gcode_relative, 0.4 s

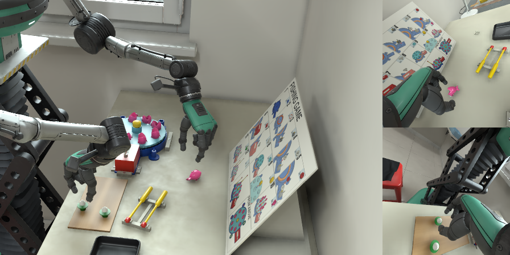R 252 -182 835, 1 1 -100, -89 46 0, 20, tips 15 23 124, 16 71 125, 6 43 74, -10 40 66, -21 39 60. L 486 16 857, -13 -10 -99, -75 66 3, 29, tips 15 -16 124, 15 -77 125, 7 -43 74, -10 -40 66, -22 -39 60. Base. Camera 597 -1025 1549, -9 86 -51, 99 14 5

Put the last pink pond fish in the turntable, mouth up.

T2 G91 G1 X13.4 Y-9.1 Z-26.0 A-9.6 B6.4 C-4.4 S29.2
